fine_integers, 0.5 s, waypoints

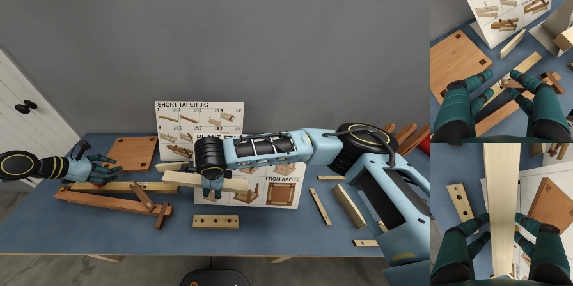R 397 -1 160, 27 -4 -96, 95 -14 27, 35, tips 19 -25 130, 19 26 131, -19 26 130, -19 -25 131. L 442 365 174, 49 -41 -77, -65 -76 0, 26, tips 19 21 131, 19 -21 131, -19 -21 131, -19 21 131. Base. Head 0 45. Camera 136 -3 616, 70 0 -71, 0 -100 0
39661,-149,16021,22120,19108,2644,3536,1875,-2512,13031,1857,2644,13093,-1857,2630,13047,-1857,-2550,13072,44158,36518,17443,25835,-9498,9381,2613,1851,2115,13115,1857,-2118,13093,-1857,-2128,13078,-1857,2133,13100,0,0,0,-16,7866

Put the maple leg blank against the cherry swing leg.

39566,95,16127,22102,19096,2646,2039,1874,-971,12540,1857,77,12186,-1857,144,12168,-1857,-80,12162,44050,36744,17370,25805,-9478,9403,2603,1836,2157,13120,1857,-2122,13089,-1857,-2133,13071,-1857,2113,13093,-2839,10477,-27,-37,7851
